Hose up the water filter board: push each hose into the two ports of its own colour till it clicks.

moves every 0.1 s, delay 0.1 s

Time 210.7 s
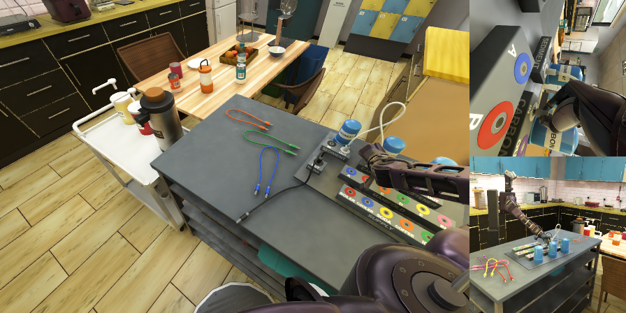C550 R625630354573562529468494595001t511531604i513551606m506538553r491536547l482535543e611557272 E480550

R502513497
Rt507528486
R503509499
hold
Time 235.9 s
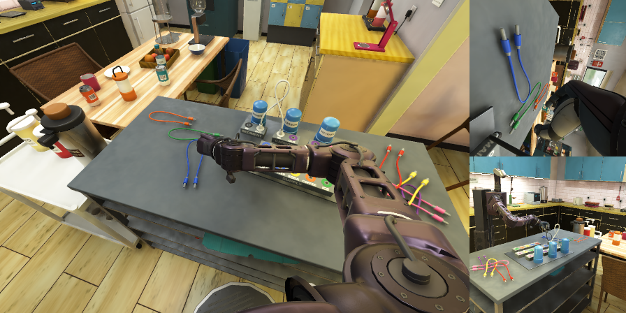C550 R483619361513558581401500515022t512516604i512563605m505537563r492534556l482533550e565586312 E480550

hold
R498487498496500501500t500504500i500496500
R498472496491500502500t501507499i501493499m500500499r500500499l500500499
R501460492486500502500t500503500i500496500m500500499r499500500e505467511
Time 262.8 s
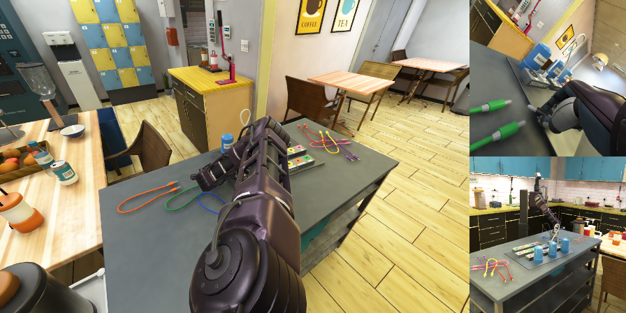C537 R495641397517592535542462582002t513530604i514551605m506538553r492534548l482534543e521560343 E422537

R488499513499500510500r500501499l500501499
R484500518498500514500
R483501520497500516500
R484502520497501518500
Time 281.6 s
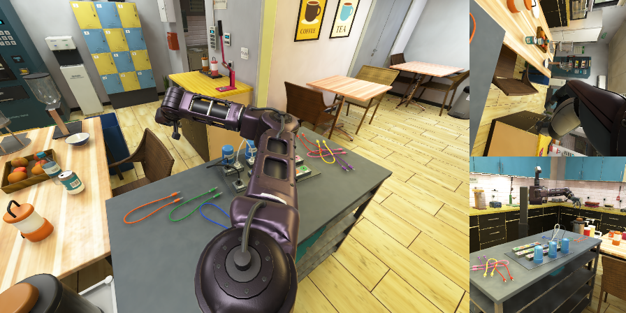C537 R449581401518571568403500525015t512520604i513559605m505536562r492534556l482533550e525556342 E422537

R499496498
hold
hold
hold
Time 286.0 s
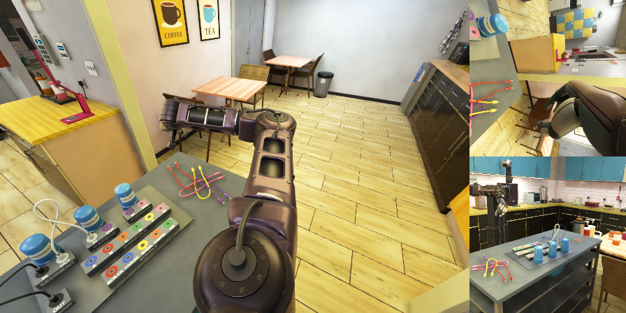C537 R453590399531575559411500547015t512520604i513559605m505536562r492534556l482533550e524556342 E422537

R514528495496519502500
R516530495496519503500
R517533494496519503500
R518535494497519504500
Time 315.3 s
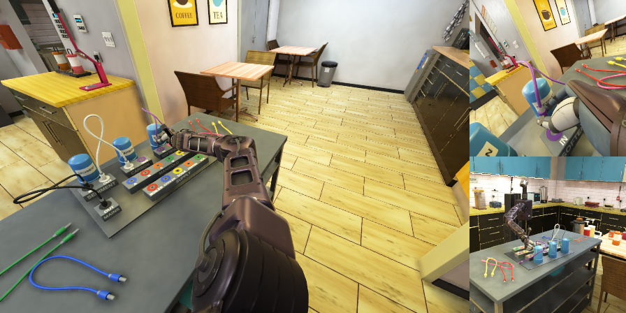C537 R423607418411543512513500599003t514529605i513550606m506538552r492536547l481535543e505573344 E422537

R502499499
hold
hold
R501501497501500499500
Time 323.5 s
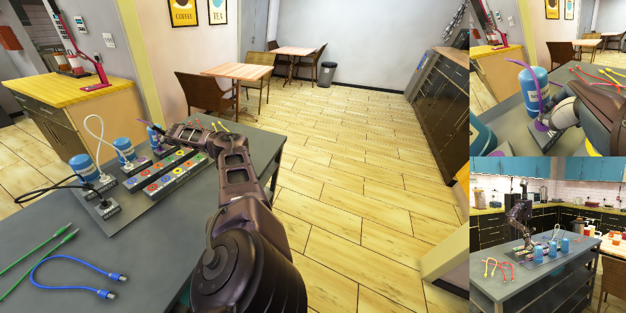C537 R424611418430571511514499599000t515532604i514547606m506537554r492534548l482534544e500571345 E422537

Rt498502498i500498497m500500505r500498502l500500503
Rt498493500i499509499m500498507r500499505l500499504
Rt498492500i499510499m500499504l500499503
Rt498491500i499511500m500500502r500500503
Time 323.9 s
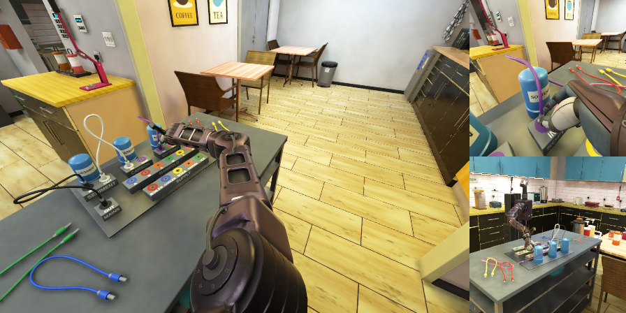C537 R424611418430571511514499599001t514529604i513548605m506537558r492533550l482534546e501570344 E422537

Rt499495500i499505500m500500502r500500502l500500501
Rt500499500i500501500r500500502l500500501
R500499499l500500501
R499498499500500499500m500500502r500500502l500500501
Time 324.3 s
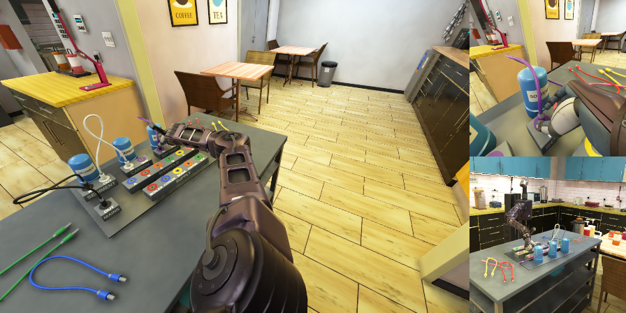C537 R425612417430571511514499599012t513522604i512557605m506536561r492533554l482534548e501570344 E422537

R497496499499499498500l500500501
hold
Rl501499501
Rl501499501
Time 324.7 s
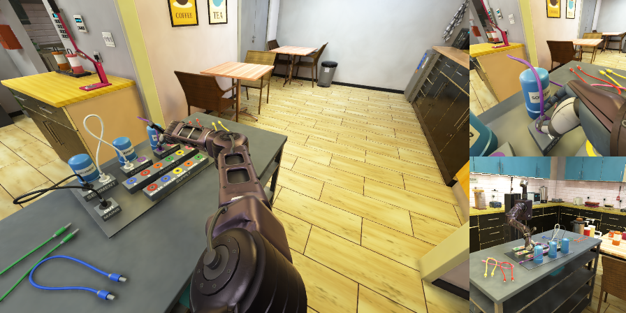C537 R424611418431572509513500599011t513522604i513557605m506536562r492533555l481534549e500570344 E422537

Rt500505500i500496500
hold
hold
Rt500504500i500496500
Rt500504500
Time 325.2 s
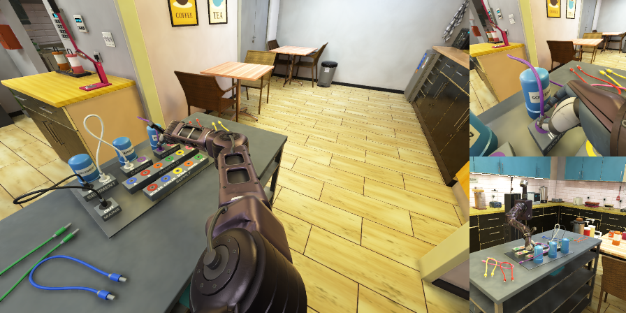C537 R424611418431572509513500599005t513527604i513553605m506536562r492533556l482533550e500570344 E422537

Rt500504500i501496500
Rt500501500i501496500
Rt500499500i501496500
Ri500496501
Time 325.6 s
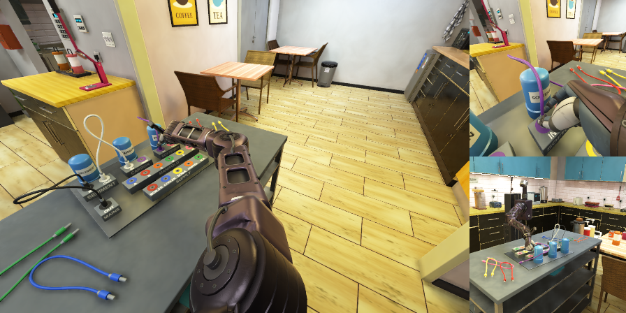C537 R424611418431572509513500599001t513529605i514549605m506536563r492533556l482533550e500570344 E422537

Rt500502499i500499500
Rt501511497i501492497m500500499r500501499l500500499
Rt502519493i503484491m500500497r500500497l500500498
Rt502526490i504477488
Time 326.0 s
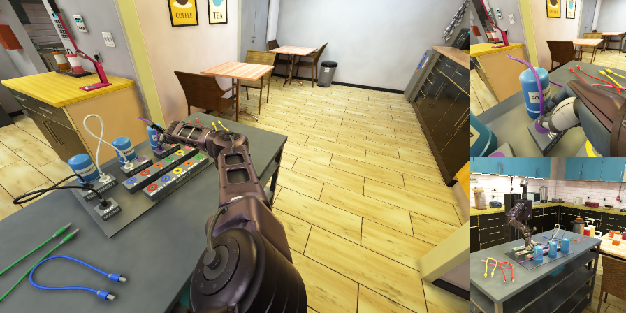C537 R424611418431572509513500599000t513529604i514546606m506536562r492534555l482533549e500570344 E422537

Rt502526490m500500497l501500498
R500501498m500500497r500500498l501501498
R500504498r500500498
R500507498m500500497r500500498l500500498
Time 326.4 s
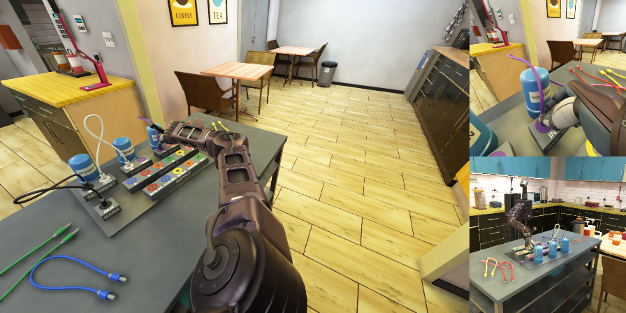C537 R424611418431572509513500599000t513532604i514547606m506536559r492533553l483533547e500570344 E422537

R500509498r500500498l500500498
R499512497
R499514497499500499500m500500497r500500498l500500498
R499515497
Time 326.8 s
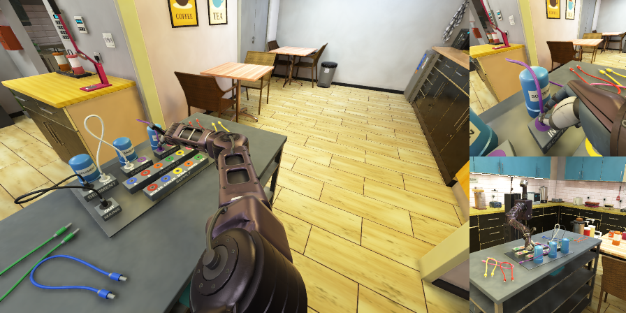C537 R424611418430571510513499599000t514533604i515548606m506536556r492533550l482533545e500571345 E422537

R498515496
Rm500501499r500501499l500501499
R496514498
R496514499
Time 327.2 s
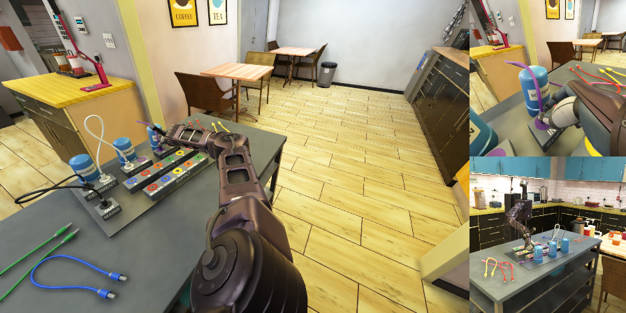C537 R424612418430570510514499599000t516534604i515549607m506537553r492533549l482533543e500571345 E422537

R497514500
R498514500r499501499l500501500
R500514499
hold
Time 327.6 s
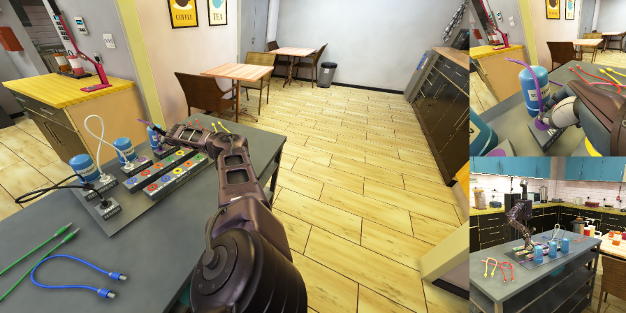C537 R424612418430570510513499599000t516534604i515549607m506537553r492534548l482534543e499571345 E422537

R498514498
R497514498t500520490i503475488r500501499
Rt500521490i503474488
hold
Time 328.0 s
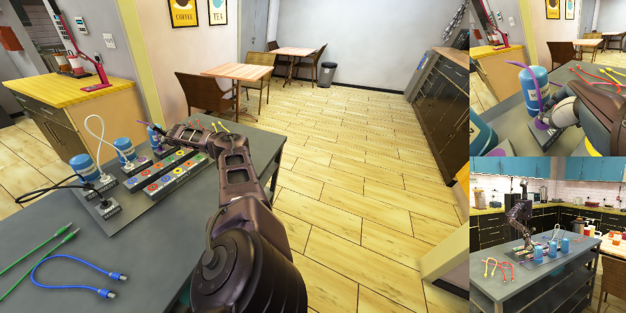C537 R424612418430570510513499599000t516534604i515549607m506537553r491535547l482535543e500571345 E422537

Rt499519492i503477490
Rt498513495i502482493r500500501
Rt498507498i501489496m500500502r500500502l501499501
R499508499499500498500m500500503r500499503l501499502
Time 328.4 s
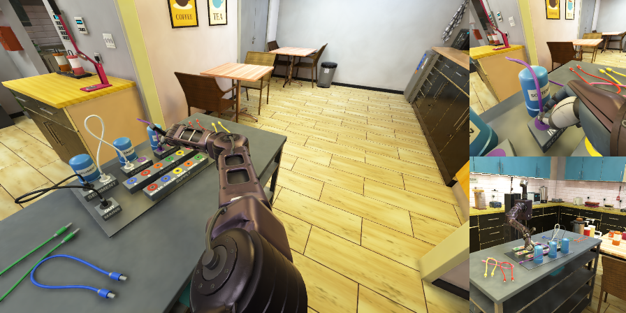C537 R424612418430570510513499599000t517534604i516549607m506537553r491536547l482535543e500571345 E422537

R500501499500500500500m500500504r500500501l500500501
R501500499t496505498i499491497r500500502l500500502
R501500499t497498499i499500499m500499504r500500503l500500502
Rt497492499i499507499m499500505l501498505
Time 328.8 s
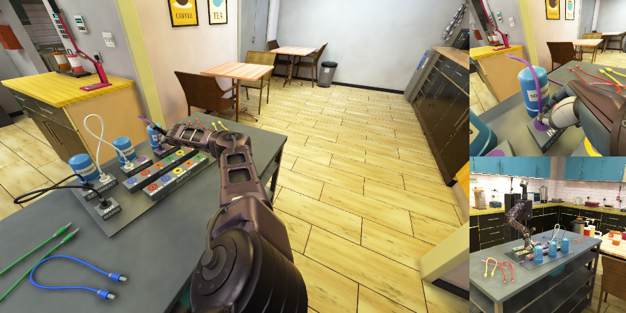C537 R425611417429570510513499599000t516532605i514548606m506537557r491535549l482535545e502570344 E422537

Rt497491500i498509500r500500503
Rt498491500i498509500m500500503
Rt499496500i499504500r500500502
Rl500500501
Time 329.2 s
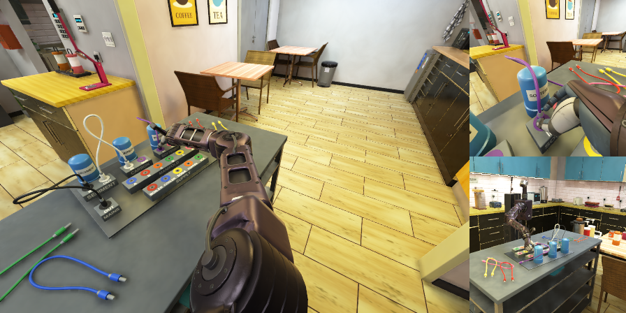C537 R425612417430570510513499599010t513524604i513555606m505537562r492535553l482533549e502570344 E422537

hold
R498498499500500499500r500499501
R496496501499500498500t500504500i500497500r500499501
R496496500t500505500i500495500
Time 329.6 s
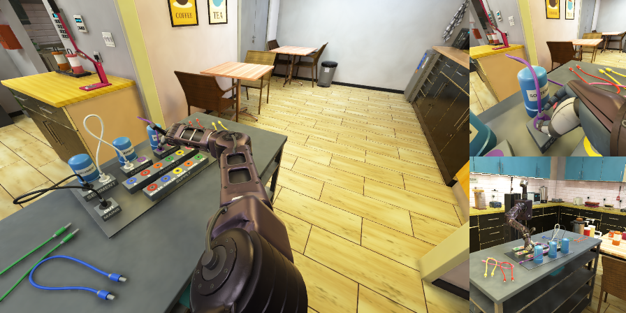C537 R425612417430571510513499599012t512522604i513556605m506537562r492535555l482533550e501570344 E422537

hold
Rt500504500i500495500
Rt500503500i501495500
Rt500503500i501495500
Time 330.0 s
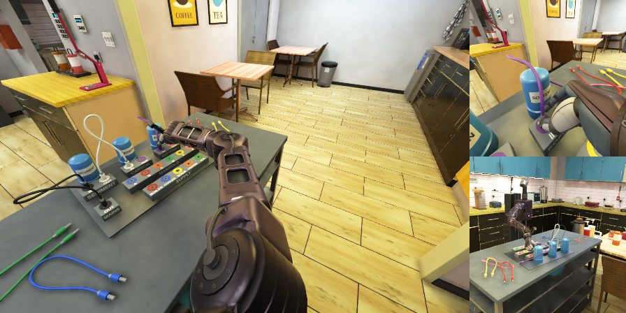C537 R424611418431572509513500599004t513527604i513552605m506537562r492534555l482533550e500571344 E422537

Rt500504500i501495500
Rt500502500i500495500
Rt501506499i501493498
Rt502515495i503484494m500500498r500500498l500500498
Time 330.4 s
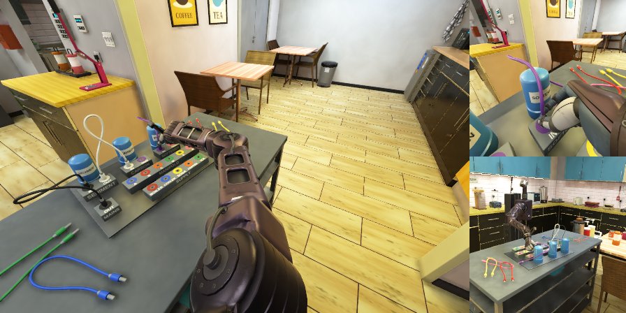C537 R424611418431572509513500599000t513529605i514547606m506537562r492534555l482533550e500571344 E422537

Rt503524490i505476488m500500497l501500498
R500502498r500500497
R500504498m500500497l501500498
R500507497m500500497r500500498
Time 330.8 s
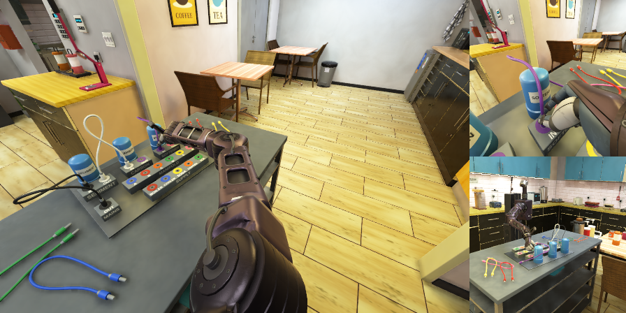C537 R424611418431571510513500599000t513531604i514546606m506537560r492534553l483533548e500571344 E422537

R500509497r500500498l500500498
R500511496m500500497r500500498l500500498
R500513496
R499515496m500500497r500500498l500500498
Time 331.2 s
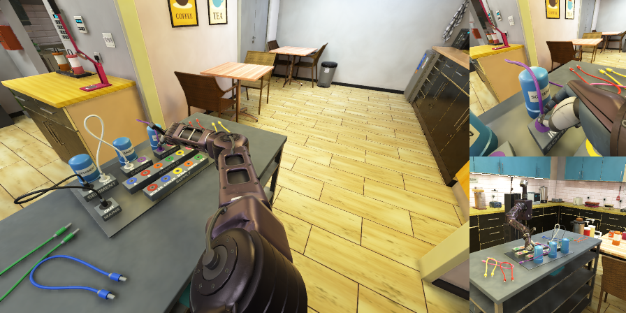C537 R424612418430570510514499599000t514531604i514547606m506537556r492534550l482533546e500571345 E422537

R499517496
R498517495
R498517494t499520491i504477489m500501499r500501498l500501499
R496517495t498514495i503483493r500501499
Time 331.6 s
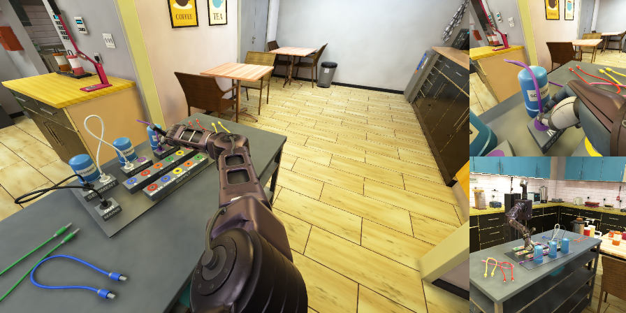C537 R424612418429570511514499599000t517532604i514547606m506537554r492534549l482533544e500571345 E422537

R495516497t496507498i501489496m500500501
R495517498t496506498i501490497m500500503r500501502l500501501
R496517499
R498516498m500500503r500500503l500500502
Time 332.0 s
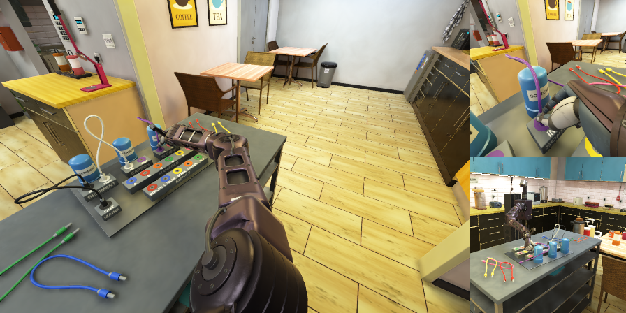C537 R424612419429570511514498599000t516531605i514547606m506537555r492535549l482534544e499572345 E422537

R499517496
Rl501499502
R496516496m500500501
hold
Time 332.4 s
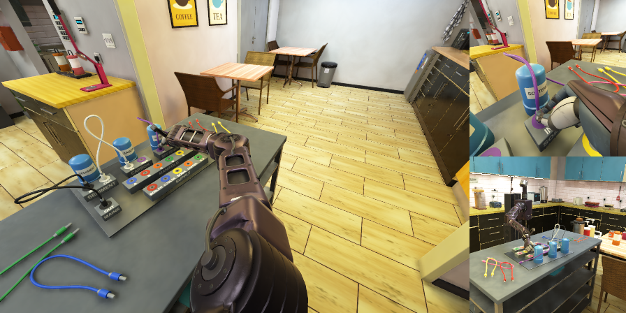C537 R425615418431571510514499599000t515534604i514544606m506537557r492535551l482533547e500572345 E422537

Ri501493497
hold
hold
R498502498
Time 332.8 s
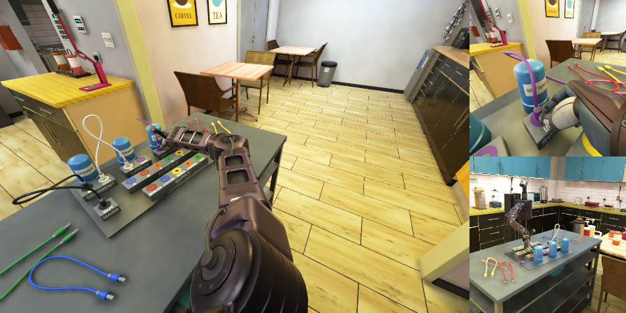C537 R425615417431572510514499599000t513534603i514544605m506537558r492535552l482533547e500572344 E422537

R501500500
R501500500
Rt500506498i501493497
Rt500507498i501492497
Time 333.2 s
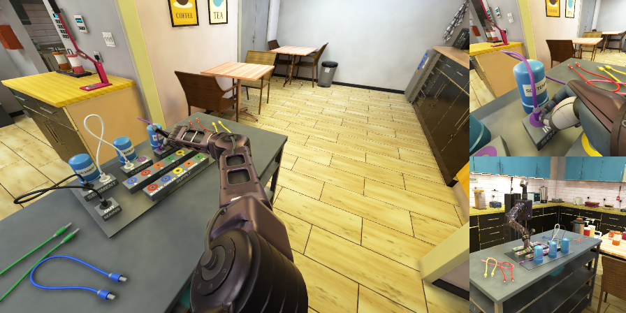C537 R426615418431572509513500599000t513534604i514543605m506537558r492535552l482533547e501571344 E422537

Rt501509497i502491496m500500499r500500499l500500499
Ri502491496
Rt500504498i501496498m500499500r499500500l500501500
Rt500495500i499506500m500499503r500500502l500500501
Rt499489501i498512501m500500505r500500503l500499503
Rt499489501i498512501
hold
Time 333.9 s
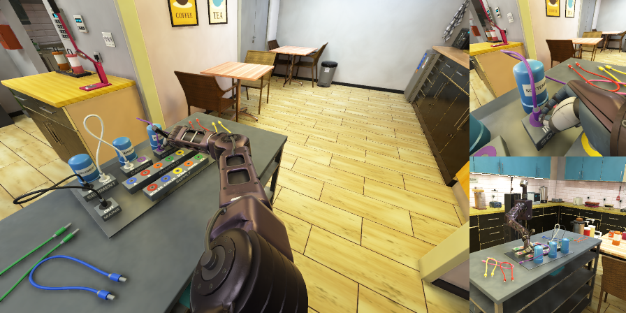C537 R426615418431572509513500599000t513531604i514547605m506536560r492535553l482533547e501571344 E422537

Rr500500502l500500501
Rl500500501
hold
R496498498r500499501
R492497498t500505500i500495500
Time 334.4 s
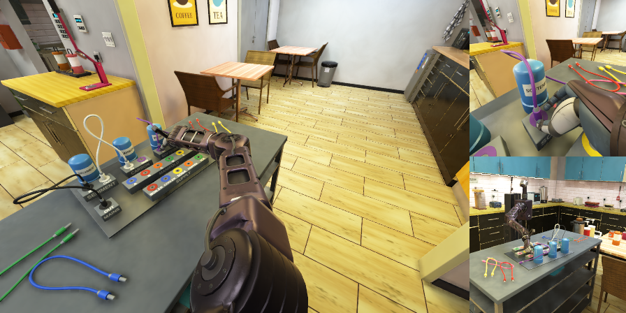C537 R426615418431572509513500599011t512523604i513555605m506537562r492534555l482532550e501572344 E422537

R494497498
Ri500494500
R500499498t500504500i501494500
Rt500501500i500498499
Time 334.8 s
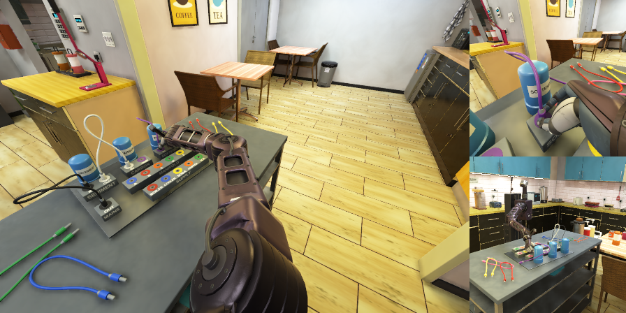C537 R424614418431572509513500599005t512527604i513551606m506537562r492534556l482532550e500572344 E422537

Rt501508497i502491496m500500499r500500498l500500499
Rt502515494i503484493m500500497l501500498
Rt502519493i503481492r500500497
Rt502518493m500500497l501501498
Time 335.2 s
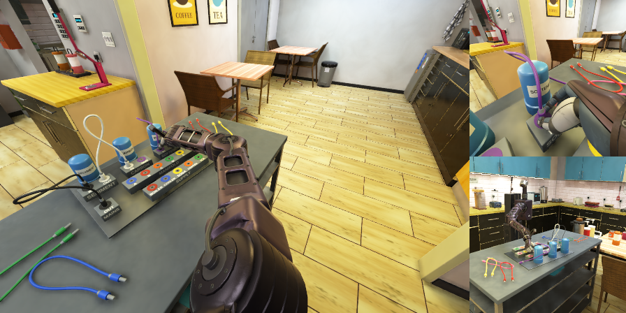C537 R424615417431572509513500599002t513529604i514549605m506537561r492534554l482532548e499572343 E422537

Rt502518493i503481492m500500497r500500498l501500498
R499498498500500500500t502520492i501479490r500500498
Rm500500497r500500498l500500498
R500499498t504520492i504480491r500500498l500500498
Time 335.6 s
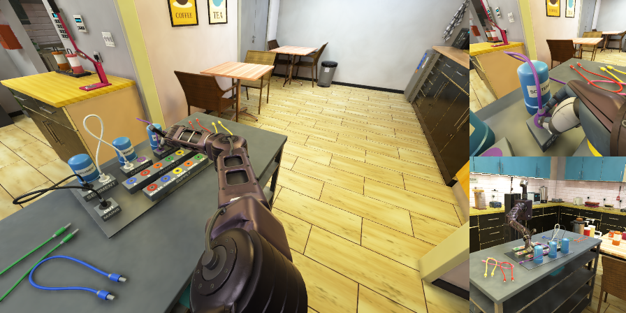C537 R424614417431572509514500599002t512529604i513549605m506537557r492533552l483533547e499572343 E422537

Rm500500498r500500498
R500498498m500500498r500500498l500501498
R500497499
Rm500500498r499501498
R500497498
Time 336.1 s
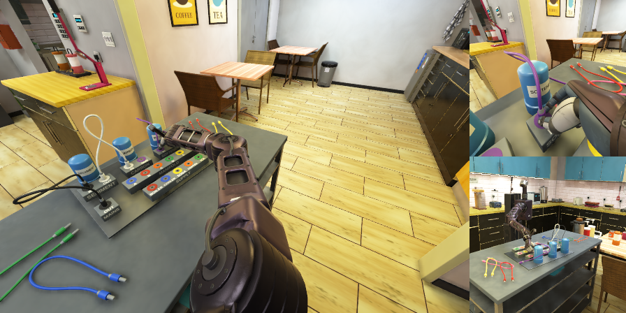C537 R424614417431572509513500599002t512529604i513549605m506537554r492533549l482534544e499572343 E422537

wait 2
Rt502510496i502490496
Rt501500500i500499500
Rt500498500i500502500
Rt500496500i499504500
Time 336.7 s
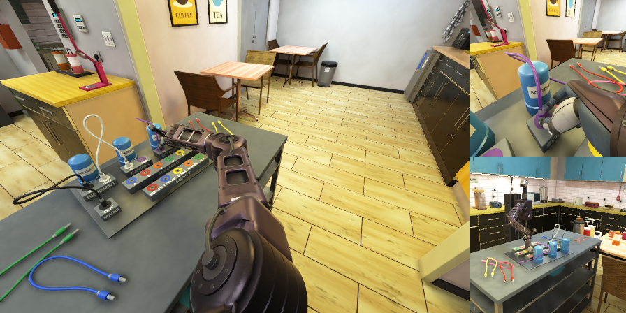C537 R424614417431572509513500599004t511527604i513550605m506537553r491534548l482534543e499572343 E422537

Rt501494500i500506500m500500502r500500502l500500501
Ri500507500m500498503l500498502
Ri500504500m500499506r500500504l500499504
hold
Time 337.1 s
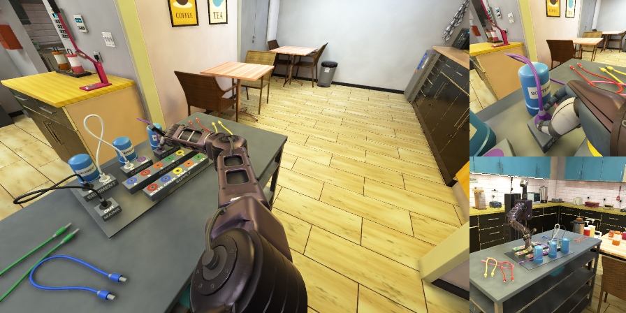C537 R424614418431572509513500599012t512522604i513557605m506536556r491534550l482533545e499572344 E422537

R503497498t501498500i500502500m499500505r500500502
R507491497m499500502r500500502l500500501
R512480497m500500502l500500501
R516467497m500501502r500500502l500500501
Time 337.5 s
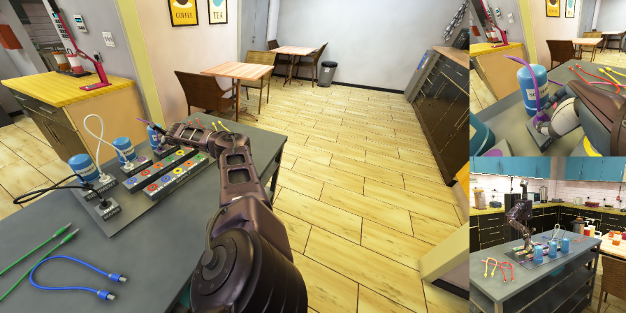C537 R426610417431572509514500599015t513520604i513559605m505536561r491534553l482533548e503569344 E422537

R516457496r500500502l501500501
R514449496l501500501
R510451497l501500501
R507459498l500500501
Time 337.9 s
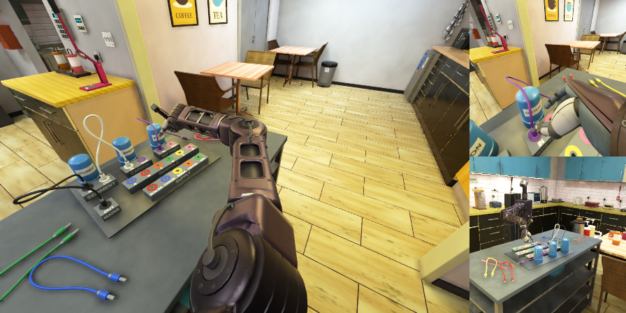C537 R432593416431572510514500599016t513520604i513559605m505537562r492534555l482533549e510562345 E422537

R503472499l500500501
R501487499
hold
hold
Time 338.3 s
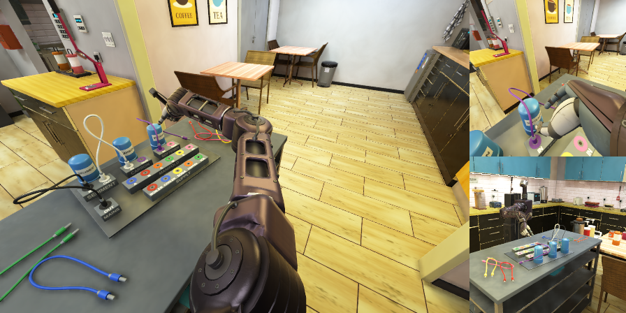C537 R433583416431572509514500599016t513520604i513559605m505537562r492534555l482533550e512559345 E422537

hold
hold
R499500499
hold
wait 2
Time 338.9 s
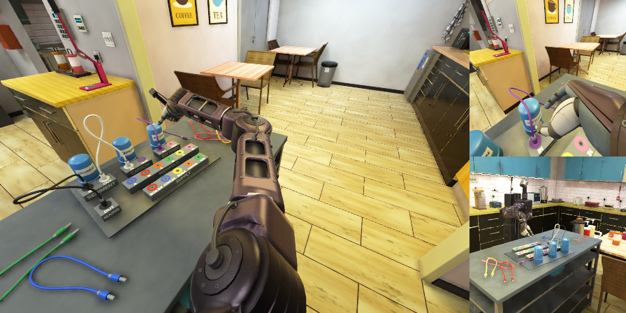C537 R433584416431572509513500599016t513520604i513559605m505537562r492534555l482533550e512559345 E422537

B500499500
B498494500
B494483500
B491471500
B488462500
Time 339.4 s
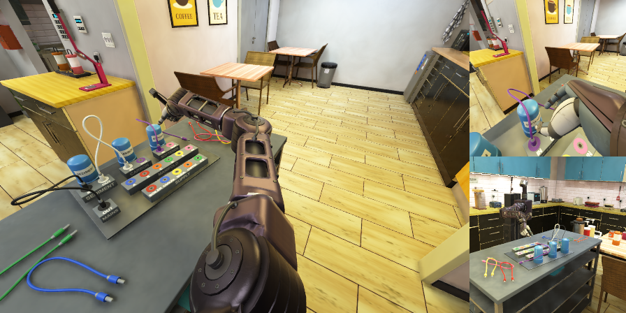C537 R433583417431572510513500599016t513520604i513559605m505537562r492534555l482533550e513560346 E422537

B485455500
B484451500
B484451499
B486455499
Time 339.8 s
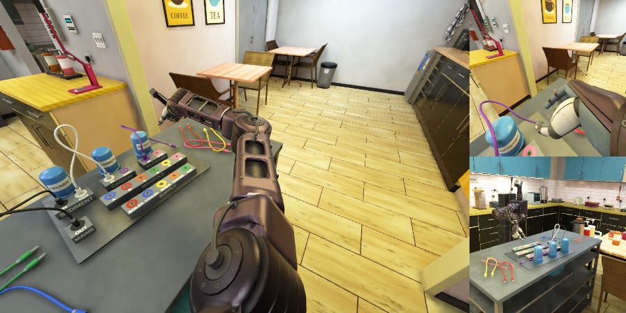C537 R433584417431572509514500599016t513520604i513559605m505537562r492534555l482533550e512559345 E422537

R499499497 B488462500
B490471500
B494482500
B498493500
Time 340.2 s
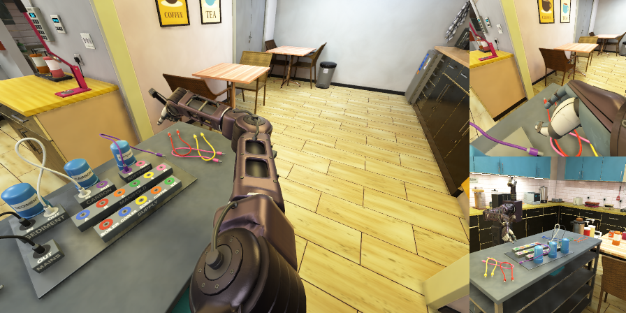C537 R433584416431572509514500599016t513520604i513559605m505537562r492534555l482533550e512559344 E422537

hold
hold
hold
hold
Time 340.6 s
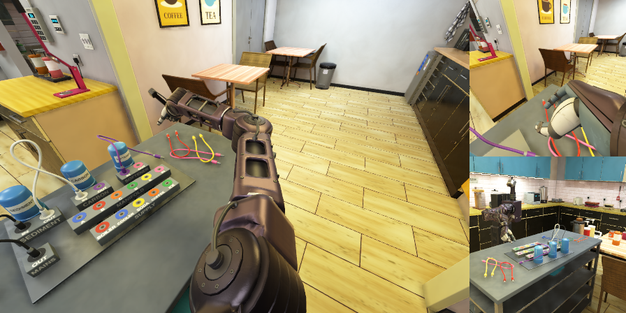C537 R433583416431572509514500599016t513520604i513559605m505537562r492534555l482533550e512559345 E422537

hold
hold
hold
R498504497501500496500
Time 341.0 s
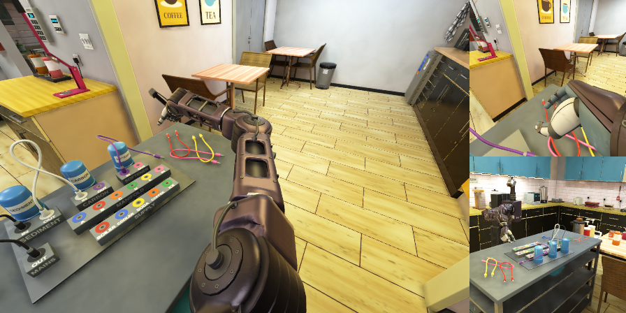C537 R433584416431572509513500599016t513520604i513559605m505537562r492534555l482533550e512559345 E422537

R495510496502499491500
R491518493503498487500
R488525491503498484500
R486530489504499483500
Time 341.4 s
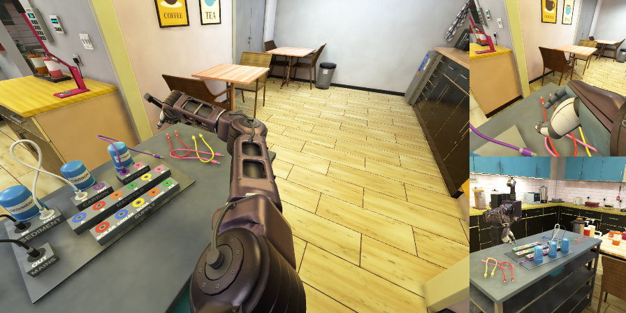C537 R431588415439579510512496599016t513520604i513559605m505537562r492534555l482533550e508561345 E422537

R486532488504499483500
R487528490504498483500
R489522492504498483500
R492516493504498483500
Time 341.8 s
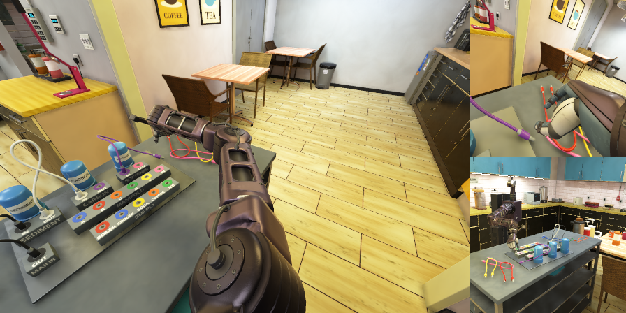C537 R426602411461591513508489599016t513520604i513559605m505537562r492534555l482533550e499567344 E422537

R494512495504498483500
R494514496504499485500
R492517497503499488500
R494516498
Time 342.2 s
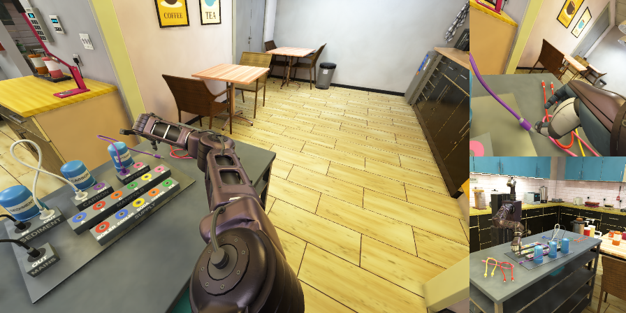C537 R424609410483597518502482598016t513520604i513559605m505537562r492534555l482533550e489571342 E422537

R496512498501500498500
R499506499
hold
hold
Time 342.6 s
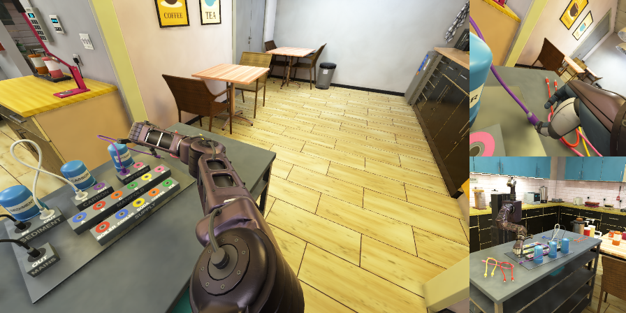C537 R422614409489598519500481598016t513520604i513559605m505537562r492534555l482533550e485573341 E422537

hold
hold
hold
R501498498
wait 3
R499502500t500502500i500497500
